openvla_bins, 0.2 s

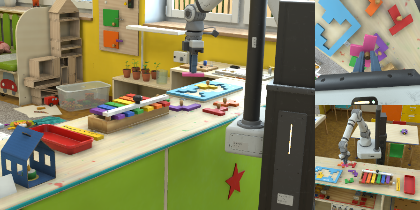R 144 -145 2121, -2 97 25, 25 24 -94, 13. Base. Camera 562, 2 -97 -26

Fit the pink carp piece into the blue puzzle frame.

136 130 169 127 180 141 0 128 128 128
